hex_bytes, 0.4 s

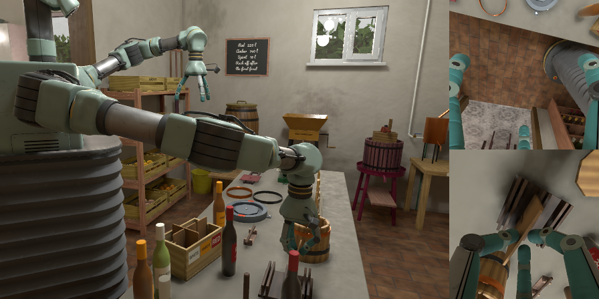R 193 420 709, 0 100 0, -93 0 37, 14, tips 0 -16 145, 12 7 144, -13 8 144. L -120 62 1280, 0 100 0, 41 0 -91, 142, tips 0 82 147, 71 -41 147, -71 -41 147. Base. Camera 536, 0 22 98, 100 -2 0

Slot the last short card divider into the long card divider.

801801806800800800EF08008527FE7BB7D47FF83A7DA7FE800800800800800800000800800800800800800800800800800800800
